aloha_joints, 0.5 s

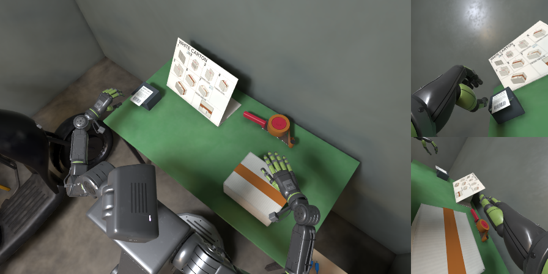R joints 14 57 -4 114 97 -59 -34, 449 -237 241, 24 35 -90, 52 74 43, 30, tips 56 104 74, 26 143 97, 4 153 102, -18 145 97, -40 123 85. L joints -22 36 51 89 114 -43 -72, 384 600 182, 76 -1 -65, -65 1 -76, 36, tips 15 -22 124, 21 -72 125, 4 -72 125, -13 -73 122, -28 -74 109. Torso joints 451. Base. Camera 47 -296 1311, 33 33 -89, 61 -79 -7
[-0.392, 0.622, 0.898, 1.559, 1.995, -0.755, -1.251, 0.37, 0.015, -0.022, 0.124, 0.021, -0.072, 0.125, 0.004, -0.072, 0.125, -0.013, -0.073, 0.122, -0.028, -0.074, 0.109, 0.249, 0.999, -0.063, 1.982, 1.689, -1.028, -0.593, 0.31, 0.056, 0.104, 0.074, 0.026, 0.143, 0.097, 0.004, 0.153, 0.102, -0.018, 0.145, 0.097, -0.040, 0.123, 0.085, 0.451, 0.000, 0.000, 0.000]

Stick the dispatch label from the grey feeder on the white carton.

[-0.317, 0.603, 0.855, 1.469, 1.997, -0.779, -1.336, 0.37, 0.015, -0.021, 0.124, 0.021, -0.072, 0.125, 0.004, -0.072, 0.125, -0.013, -0.073, 0.122, -0.028, -0.074, 0.109, 0.249, 0.999, -0.063, 1.982, 1.689, -1.029, -0.594, 0.31, 0.057, 0.103, 0.075, 0.026, 0.144, 0.097, 0.004, 0.153, 0.102, -0.018, 0.144, 0.098, -0.040, 0.123, 0.085, 0.451, 0.000, 0.000, 0.000]
